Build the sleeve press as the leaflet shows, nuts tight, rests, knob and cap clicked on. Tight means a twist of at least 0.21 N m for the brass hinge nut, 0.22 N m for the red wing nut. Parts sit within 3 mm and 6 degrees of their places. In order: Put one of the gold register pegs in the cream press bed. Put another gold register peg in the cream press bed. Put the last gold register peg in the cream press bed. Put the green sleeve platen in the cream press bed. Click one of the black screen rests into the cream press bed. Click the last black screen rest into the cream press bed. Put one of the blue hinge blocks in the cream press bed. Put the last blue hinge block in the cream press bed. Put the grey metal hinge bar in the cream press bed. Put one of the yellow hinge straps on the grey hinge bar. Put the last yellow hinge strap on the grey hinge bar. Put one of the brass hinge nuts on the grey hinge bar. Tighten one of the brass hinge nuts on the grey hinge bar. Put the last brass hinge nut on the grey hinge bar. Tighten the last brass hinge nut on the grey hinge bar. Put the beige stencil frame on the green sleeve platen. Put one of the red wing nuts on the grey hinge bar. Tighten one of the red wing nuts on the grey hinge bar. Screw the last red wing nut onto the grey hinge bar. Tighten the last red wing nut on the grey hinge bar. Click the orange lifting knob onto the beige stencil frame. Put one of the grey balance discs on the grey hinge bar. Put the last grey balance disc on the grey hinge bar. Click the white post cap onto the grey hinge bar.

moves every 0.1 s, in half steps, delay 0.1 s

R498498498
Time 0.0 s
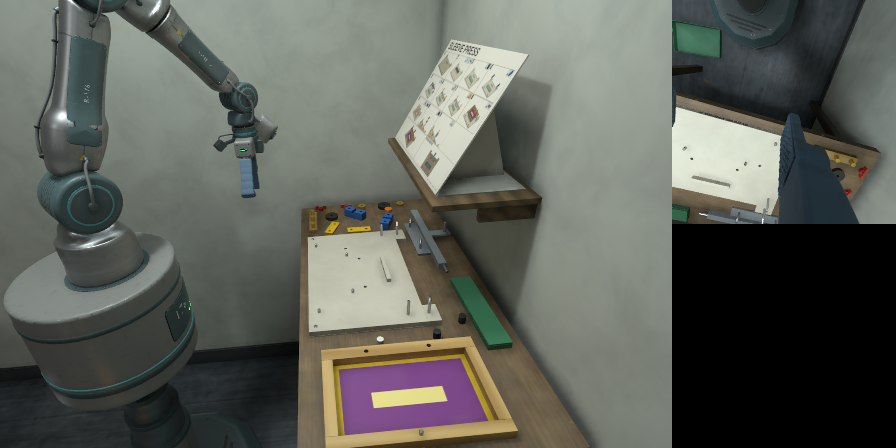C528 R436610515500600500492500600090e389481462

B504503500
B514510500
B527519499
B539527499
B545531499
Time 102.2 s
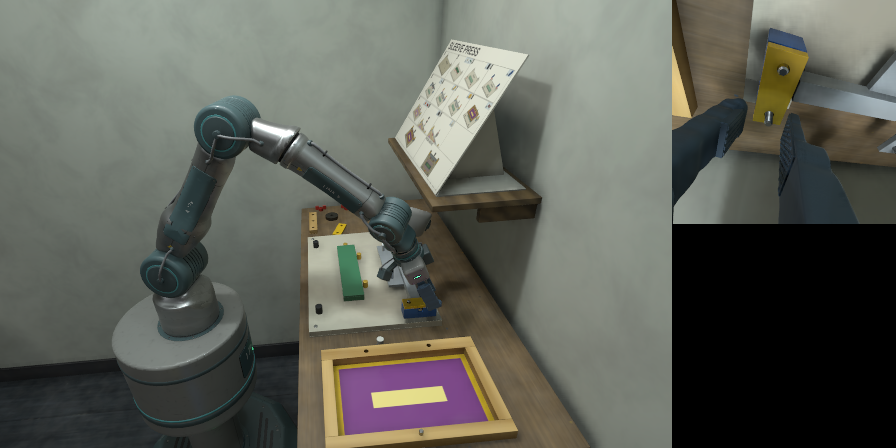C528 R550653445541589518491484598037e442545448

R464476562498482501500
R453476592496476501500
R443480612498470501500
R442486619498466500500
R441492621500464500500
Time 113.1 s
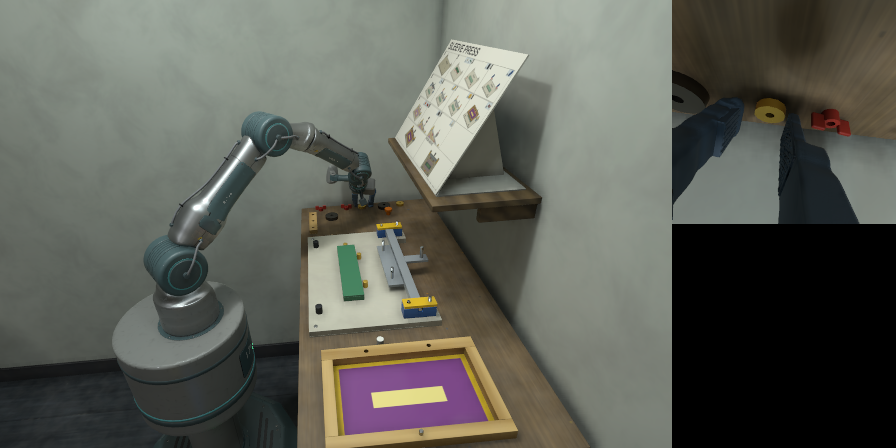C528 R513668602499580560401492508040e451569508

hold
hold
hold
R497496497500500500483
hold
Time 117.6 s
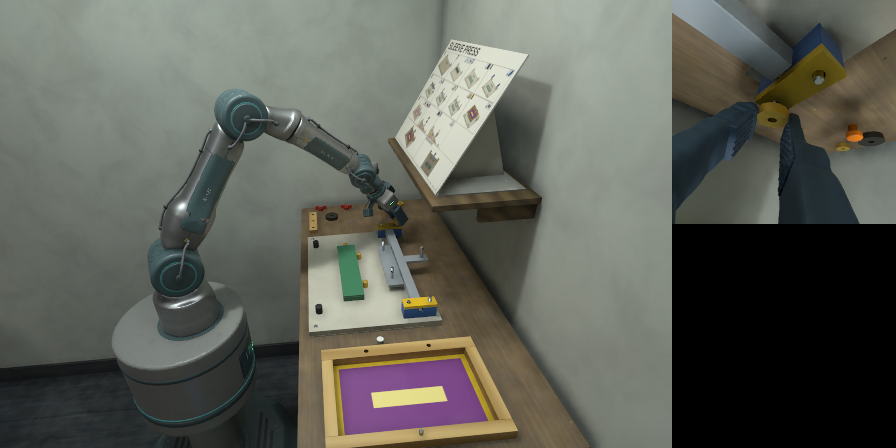C528 R544653543547580537446492584027e442549482

R498500498500500500512
R498498498
R498498500
R496494502
R496482502497500508500
R496470500491498515500
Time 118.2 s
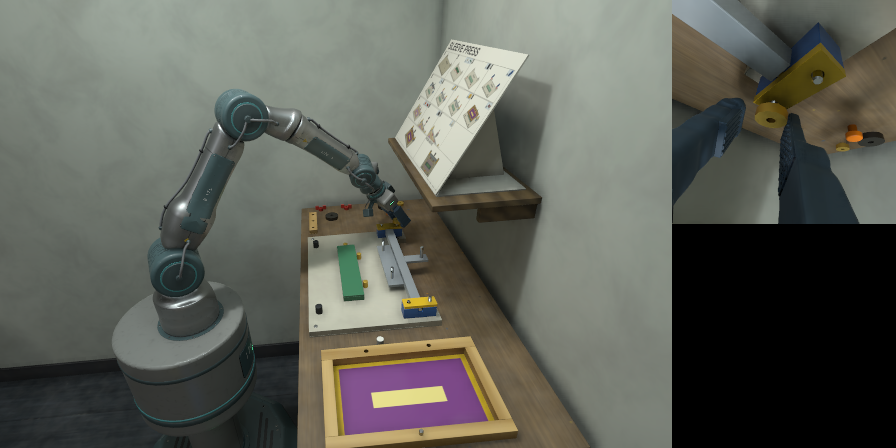C528 R543653544546580537446492584039e442549482

R504476492490498512500
R505492488496500506500
R504506490
R503512494
R513510498
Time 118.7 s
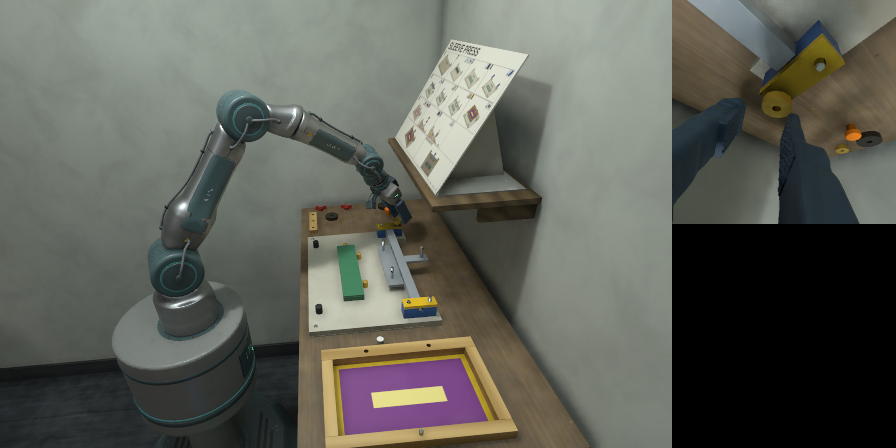C528 R544651543540585534447492584039e443550482

R525512496
R527514484
R515514470
R493514467
R476514472
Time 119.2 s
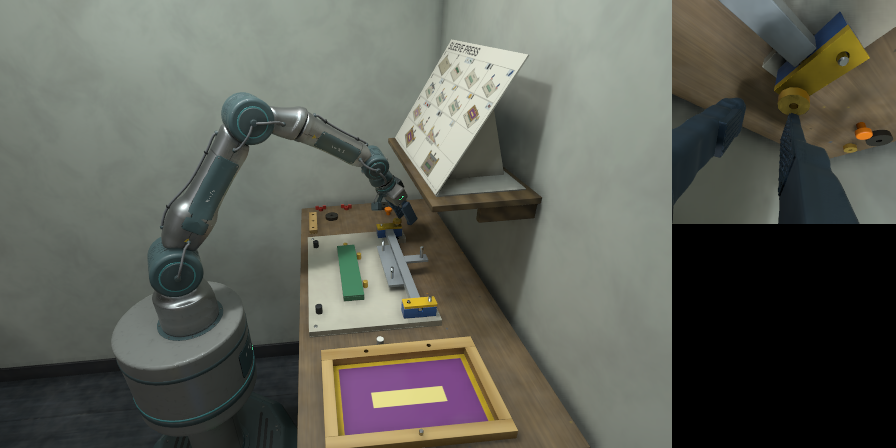C528 R549651540540585534447492584039e446551482

R465514491
R464514512
R480514528
R499514534
R518514525
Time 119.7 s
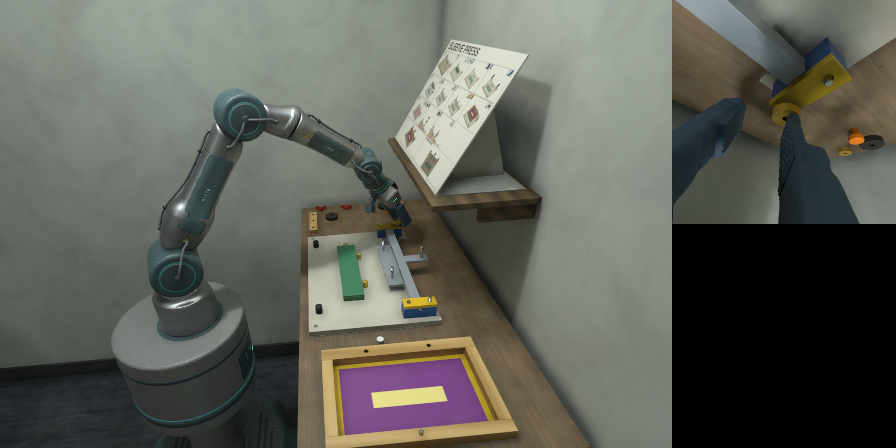C528 R543651540541585534447492584039e443549482

R531514509
R526514488
R517514472
R495514469
R476514472
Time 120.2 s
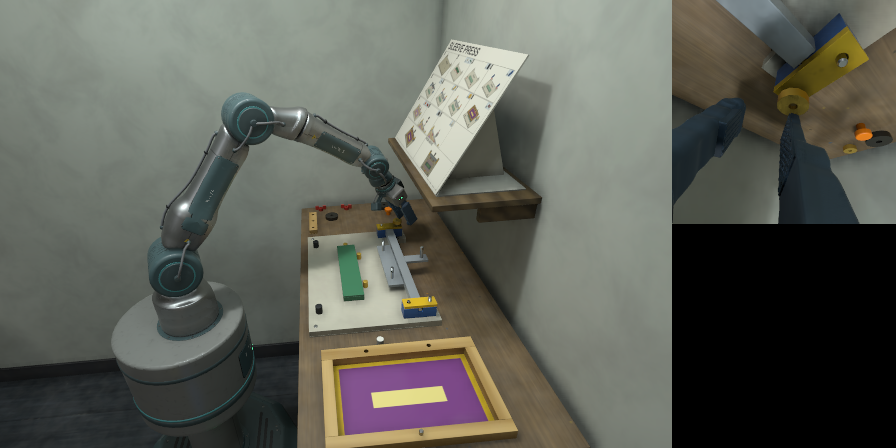C528 R548651540540585534447492584039e446551482

R465514491
R464514511
R480514528
R499514534
R518514525
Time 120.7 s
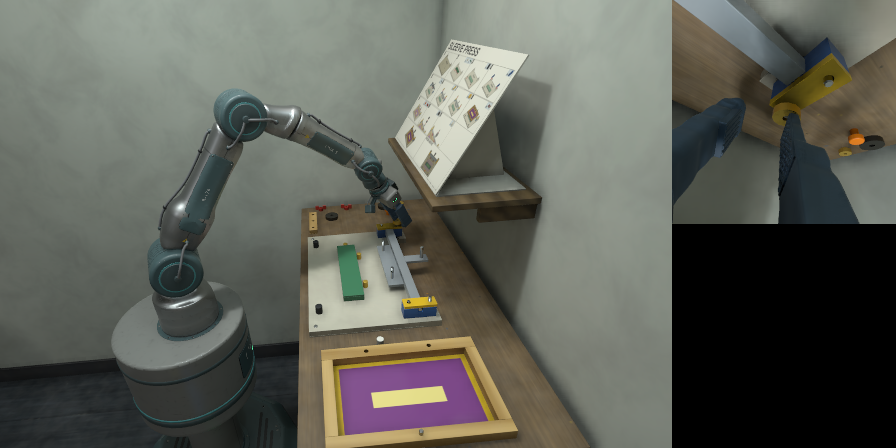C528 R543651540541585534447492584039e443550482

R531514509
R526514488
R515514472
R493512468
R476512472
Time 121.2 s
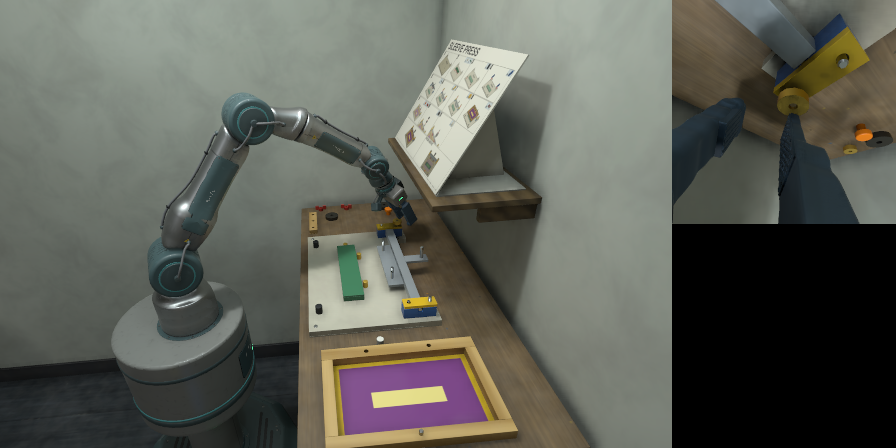C528 R548651540540585534447492584039e446552482

R465514491
R464514511
R480514528
R499514534
R518514525
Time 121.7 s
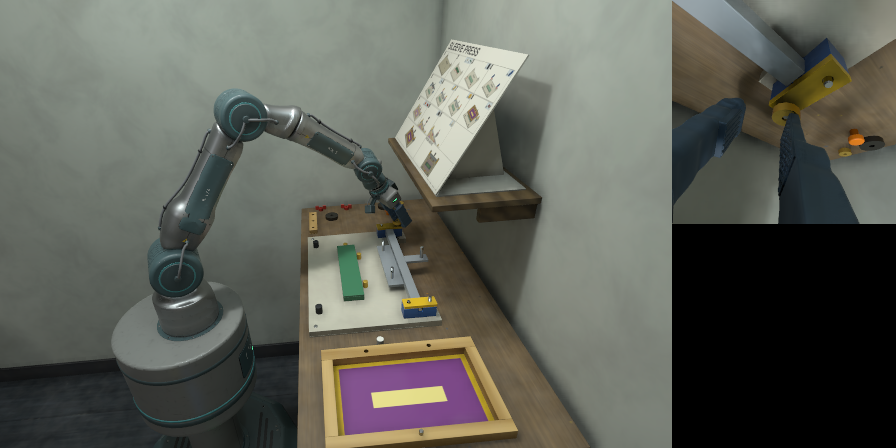C528 R543651540541585534447492584039e443550482

R531514509
R527512486
R515512472
R495514469
R478514474
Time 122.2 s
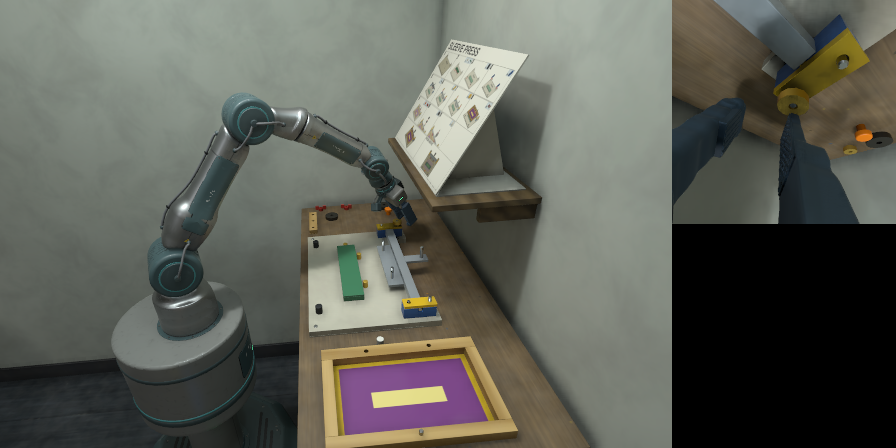C528 R548652540540585534447492584039e446551481

R467514491
R466514510
hold
R489512508
hold
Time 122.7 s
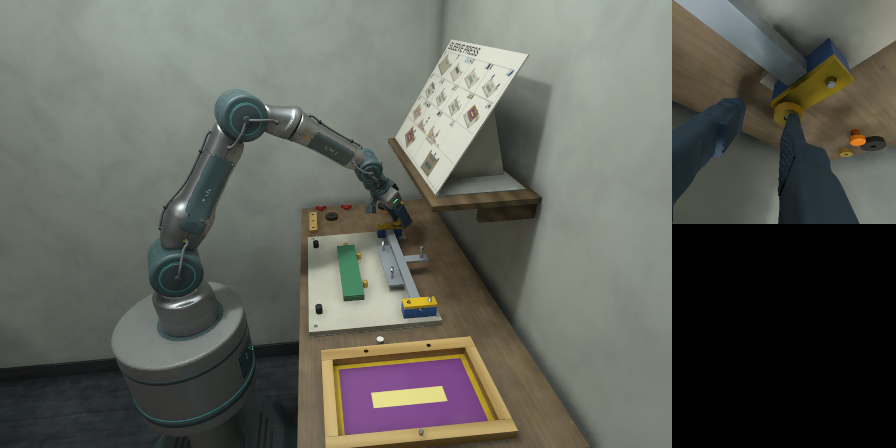C528 R544652539541585534447492584039e443549481

hold
hold
R493512503
hold
hold
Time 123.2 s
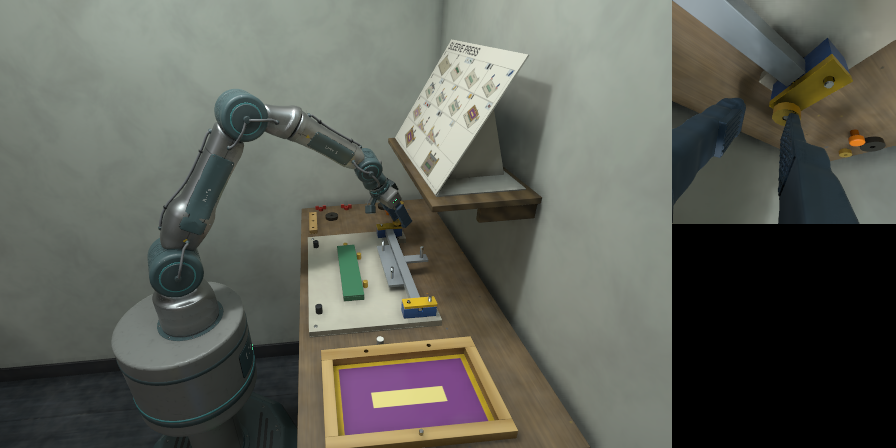C528 R544652539541585534447492584039e443549481

R497512518
R501512529
R516514525
R527514509
R526512488
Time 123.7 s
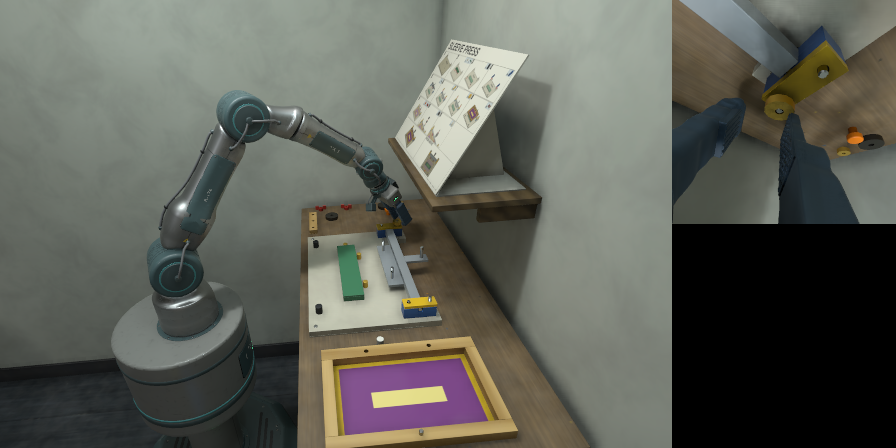C528 R546652542541585533447492584039e446551483

R515512472
R495512469
R476512472
R465514491
R464514511
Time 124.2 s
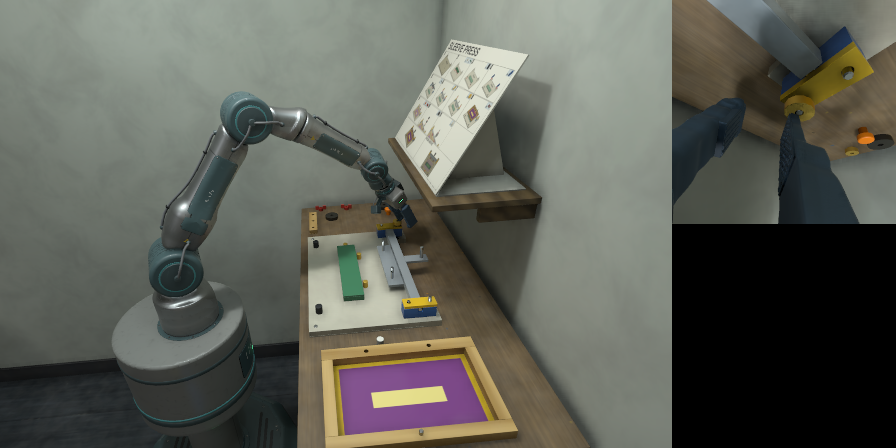C528 R546652537541585534447492584039e444549480

R480514528
R499514534
R518512525
R531514509
R528514489
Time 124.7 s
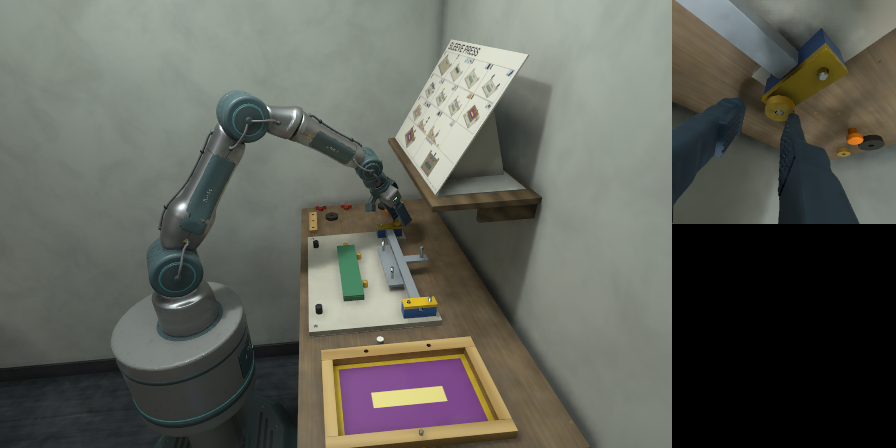C528 R545652542540585533447492584039e444551483

R519514473
R499514467
R480514469
R466514484
R463514504
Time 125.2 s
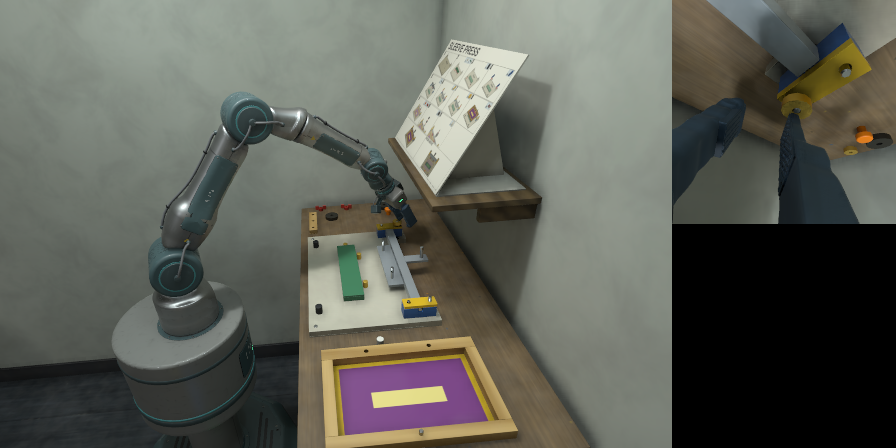C528 R547652538541584535447491584039e444550480

R475514524
R494514532
R512514526
R526512515
R526500503
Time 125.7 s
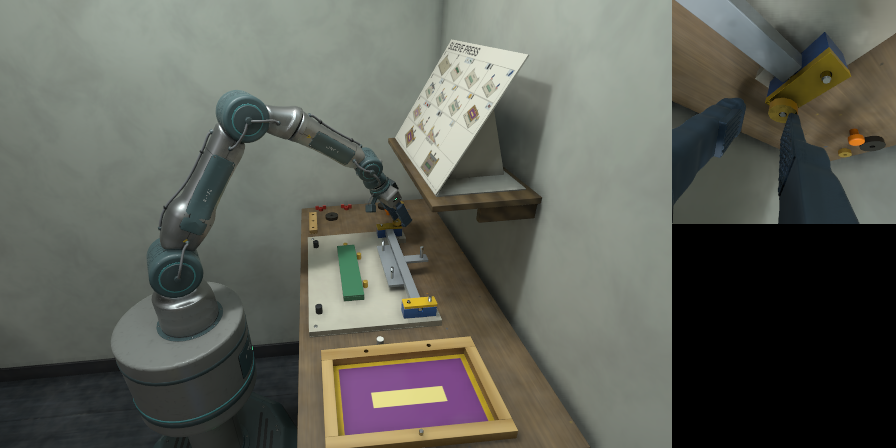C528 R545652541541585533447492584039e445551483

R517490495
R494486497500498498500
R471486501500496498500
R458488504500494498500
R463492503500494500500
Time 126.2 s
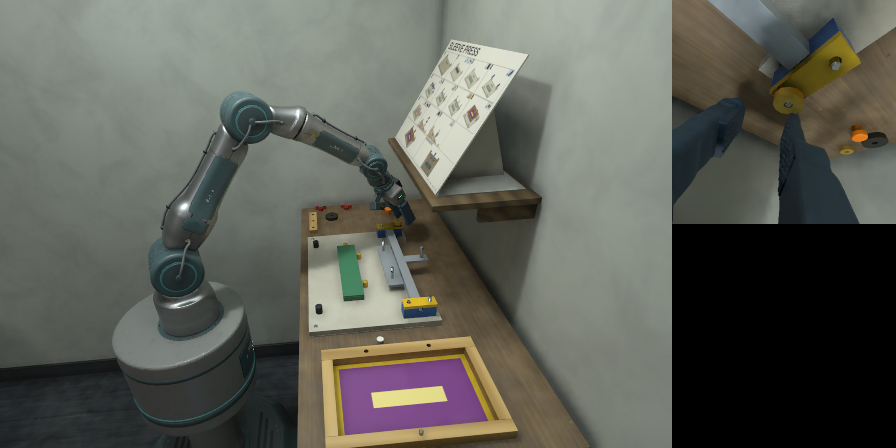C528 R545651542540585534445492583039e443549482

R478494499
R490498498
hold
hold
R505506503502504498500
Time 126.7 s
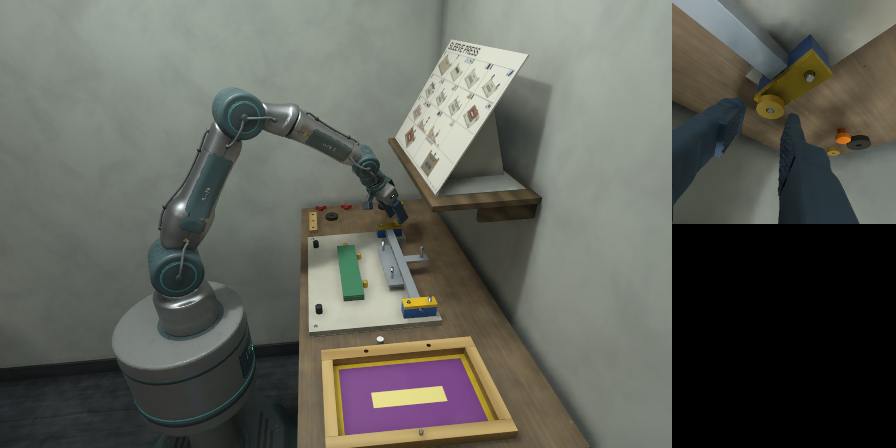C528 R541650542539585535443492582039e441548481

R511516507502506498500
R511522508
R507516505500502500500
R504508501
R503502496500500500477
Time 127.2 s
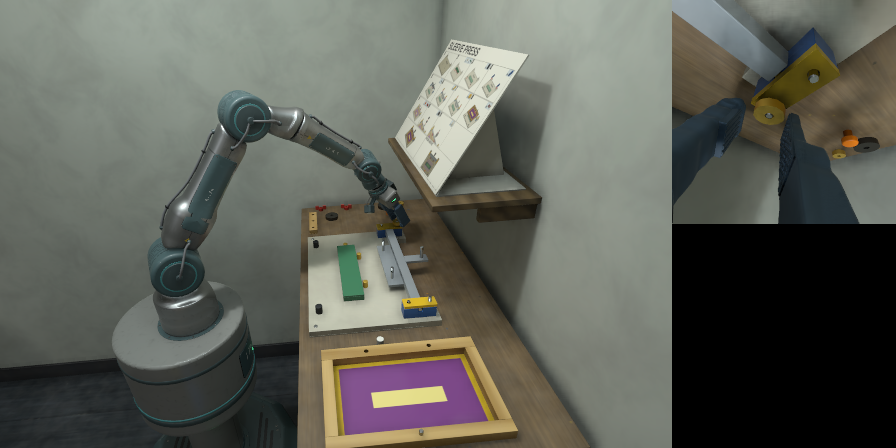C528 R543654544540585534446492584039e444551483

R501500496
hold
hold
hold
hold
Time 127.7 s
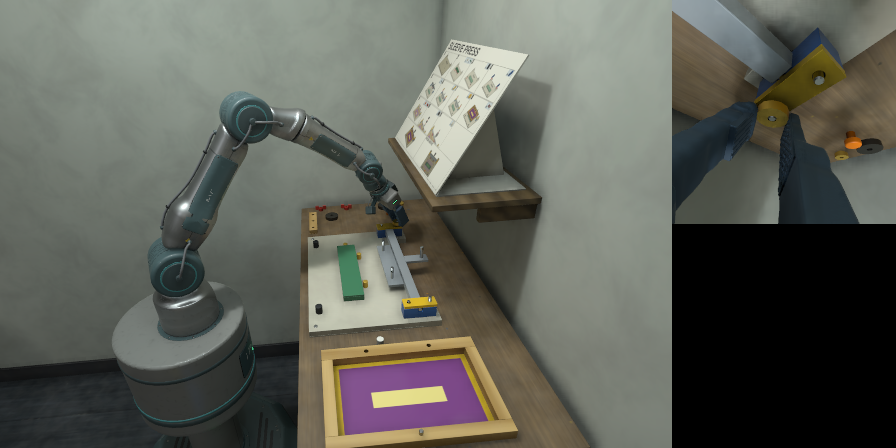C528 R544655543540585534446492584027e445551483

R498498500500504500500
R500498498500520500500
R504498499500538500500
R506498499500548500500
R506498498502550500500
